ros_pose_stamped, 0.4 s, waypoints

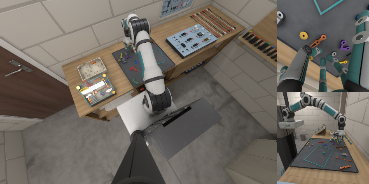R 738 -173 61, 0 0 -100, 17 99 0, 21, tips 0 -19 147, 113 -37 129, 11 15 146, -11 15 147, -113 -37 129. Base. Camera -8 157 825, 31 -19 -93, -51 -86 0
pose: {position: {x: 0.7375, y: -0.1733, z: 0.0611}, orientation: {x: 0.085, y: 0.996, z: 0.000, w: 0.001}}
gripper: {position: 0.0213}
thumb: {thumb_x: 0.0000, thumb_y: -0.0192, thumb_z: 0.1467}
index: {index_x: 0.1125, index_y: -0.0367, index_z: 0.1292}
middle: {middle_x: 0.0106, middle_y: 0.0151, middle_z: 0.1464}
ring: {ring_x: -0.0108, ring_y: 0.0149, ring_z: 0.1468}
little: {little_x: -0.1126, little_y: -0.0368, little_z: 0.1289}
base: {forward: 0.0000, left: 0.0000, turn_left: 0.000}

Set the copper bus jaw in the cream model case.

pose: {position: {x: 0.7237, y: -0.1949, z: 0.0531}, orientation: {x: 0.069, y: 0.998, z: 0.000, w: 0.001}}
gripper: {position: 0.0218}
index: {index_x: 0.1120, index_y: -0.0364, index_z: 0.1291}
middle: {middle_x: 0.0108, middle_y: 0.0147, middle_z: 0.1457}
ring: {ring_x: -0.0111, ring_y: 0.0143, ring_z: 0.1462}
little: {little_x: -0.1126, little_y: -0.0369, little_z: 0.1288}
